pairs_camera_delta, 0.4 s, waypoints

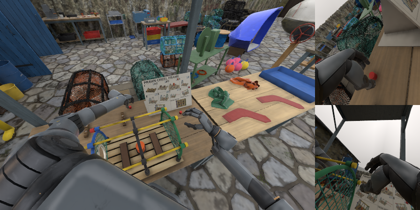R 163 79 593, -82 -5 57, -18 -92 -34, 47, tips 16 15 123, 26 78 125, 6 79 125, -15 79 121. L -247 -5 939, -1 66 75, -34 71 -62, 53, tips 17 -12 123, 27 -81 125, 6 -82 125, -16 -82 121. Base. Camera 739, 0 -67 -74

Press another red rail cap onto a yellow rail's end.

R: position x=+0 y=+0 z=+0 grip=+1 thumb thumb_x=+0 thumb_y=-1 thumb_z=+0 index index_x=+0 index_y=+0 index_z=+0 middle middle_x=+0 middle_y=+0 middle_z=+0 ring ring_x=+0 ring_y=+0 ring_z=+0 | L: position x=-1 y=+8 z=+9 rotation rx=-0.7 ry=+0.0 rz=+0.0 grip=-10 thumb thumb_x=+0 thumb_y=-5 thumb_z=+0 index index_x=+0 index_y=+5 index_z=+0 middle middle_x=+0 middle_y=+5 middle_z=+0 ring ring_x=+0 ring_y=+5 ring_z=+0 | base forward=+0 left=+0 turn_left=+0.0
